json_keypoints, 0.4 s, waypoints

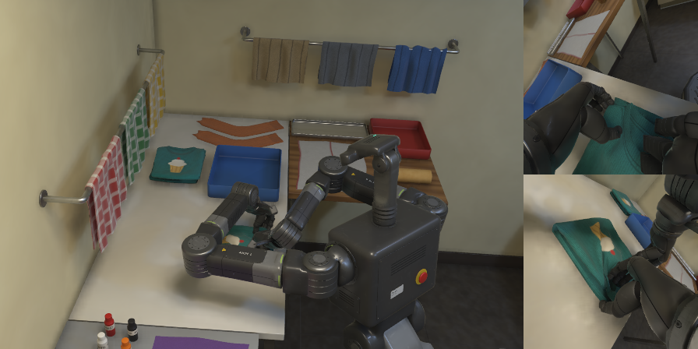R 377 158 20, 8 -1 -100, 98 -19 8, 45, tips 15 17 124, 21 77 126, 4 77 125, -13 78 122, -28 79 109. L 486 69 18, -2 7 -100, -29 95 7, 46, tips 15 -16 124, 21 -77 125, 4 -77 125, -13 -78 122, -27 -79 110. Base. Camera -678 1029 1246, 65 -53 -55, -61 -79 4
{"right": {"points": [367.7, 159.4, 139.2, 345.0, 164.1, 17.0, 408.5, 151.9, 22.0], "thumb": [15.2, 16.7, 124.4], "index": [21.3, 76.5, 125.7], "middle": [4.1, 76.5, 125.0], "ring": [-12.6, 77.8, 121.7], "little": [-27.9, 79.5, 109.4]}, "left": {"points": [487.7, 60.9, 138.2, 475.9, 100.5, 20.8, 495.1, 37.6, 16.2], "thumb": [14.5, -16.4, 124.1], "index": [20.7, -77.3, 125.1], "middle": [3.8, -77.3, 125.4], "ring": [-12.5, -77.7, 121.9], "little": [-27.2, -79.5, 109.7]}, "base": [0.0, 0.0, 0.000]}

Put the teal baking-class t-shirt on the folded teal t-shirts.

{"right": {"points": [370.4, 159.6, 136.5, 348.1, 163.6, 15.0, 406.0, 152.4, 18.4], "thumb": [15.2, 21.6, 124.4], "index": [21.1, 72.9, 125.7], "middle": [4.0, 72.6, 125.5], "ring": [-12.6, 72.8, 121.7], "little": [-27.9, 75.5, 109.4]}, "left": {"points": [486.8, 61.8, 135.8, 476.7, 97.7, 18.0, 493.9, 41.4, 14.1], "thumb": [15.5, -21.5, 124.0], "index": [20.7, -73.3, 125.1], "middle": [3.8, -72.3, 125.4], "ring": [-12.5, -72.7, 121.9], "little": [-27.2, -76.5, 109.7]}, "base": [0.1, 0.2, 0.000]}
